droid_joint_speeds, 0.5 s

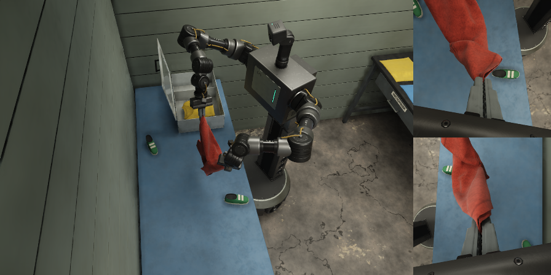R joints 118 22 -99 109 -61 14 101, 518 -44 499, 19 37 -91, 98 -16 14, 3. L joints 115 37 -116 91 -63 38 14, 550 236 434, -11 -38 -92, -72 67 -19, 2. Torso joints 874. Base. Camera 1086 885 1772, -33 -51 -80, -84 54 0

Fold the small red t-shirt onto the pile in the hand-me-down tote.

[0.25, -0.24, -0.03, -0.25, -0.27, 0.27, -0.13, 0.95, -0.25, 0.13, 0.09, 0.04, 0.19, -0.10, 0.44, 1.00, 0.001, 0.000, 0.000, 0.000]
